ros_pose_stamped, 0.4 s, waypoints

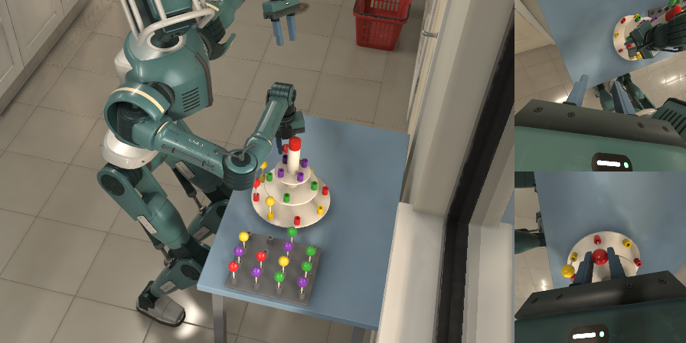R 383 45 122, 10 2 -100, 87 49 9, 26. L 294 259 353, 31 -29 -91, -42 -90 15, 44. Base. Camera 821 -1385 1577, -24 65 -72, 93 36 2
right_pose: {position: {x: 0.3827, y: 0.0450, z: 0.1225}, orientation: {x: 0.504, y: 0.862, z: 0.032, w: 0.038}}
right_gripper: {position: 0.0260}
left_pose: {position: {x: 0.2945, y: 0.2589, z: 0.3532}, orientation: {x: 0.956, y: -0.196, z: 0.185, w: 0.114}}
left_gripper: {position: 0.0441}
base: {forward: 0.0000, left: 0.0000, turn_left: 0.000}

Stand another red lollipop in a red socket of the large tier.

right_pose: {position: {x: 0.3824, y: 0.0452, z: 0.1036}, orientation: {x: 0.504, y: 0.862, z: 0.030, w: 0.040}}
right_gripper: {position: 0.0010}
left_pose: {position: {x: 0.2944, y: 0.2588, z: 0.3532}, orientation: {x: 0.956, y: -0.196, z: 0.185, w: 0.114}}
